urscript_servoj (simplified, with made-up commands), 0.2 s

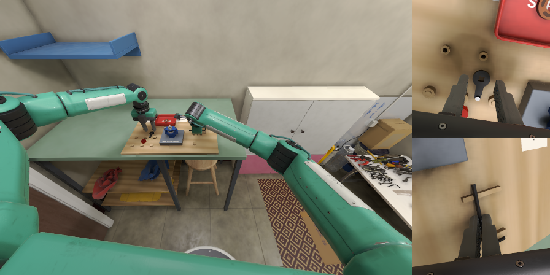R joints 70 -1 -73 71 -140 83 150, 712 121 30, 49 7 -87, 87 10 49, 5. L joints 99 49 -111 80 99 -77 36, 675 380 44, 0 -1 -100, 11 -99 1, 35. Torso joints 583. Camera 138 11 537, 71 8 -70, 11 -99 0
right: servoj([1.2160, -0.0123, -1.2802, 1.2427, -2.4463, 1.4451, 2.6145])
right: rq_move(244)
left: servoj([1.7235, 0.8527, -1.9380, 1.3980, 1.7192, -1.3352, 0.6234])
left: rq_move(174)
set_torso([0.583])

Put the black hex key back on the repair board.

right: servoj([1.2159, -0.0125, -1.2800, 1.2418, -2.4456, 1.4447, 2.6140])
right: rq_move(211)
